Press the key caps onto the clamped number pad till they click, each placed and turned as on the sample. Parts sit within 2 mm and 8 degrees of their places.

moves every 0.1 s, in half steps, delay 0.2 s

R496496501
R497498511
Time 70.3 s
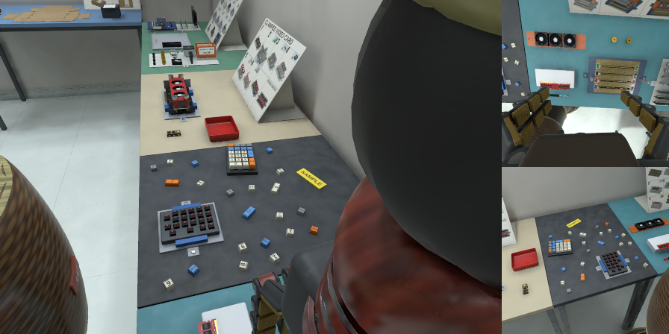C538 R516578268499600500537501407132e447432289

R497500528499500498500
R495504561
R493506595
R490508623
R492510635
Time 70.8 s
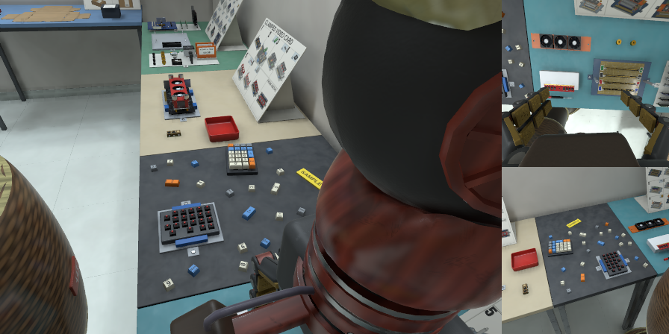C538 R515579279500600500537500407132e447431294

R491512638
R491512638
R491512638
R491512638
R491514638
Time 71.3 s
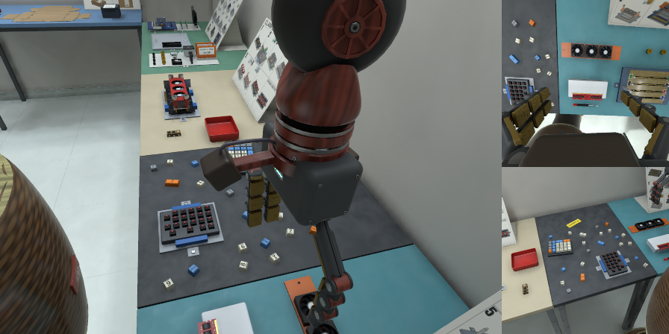C538 R513583314500600498537499407132e447432309

R491514640
R491514638
R491514638
R491514638
R491514638
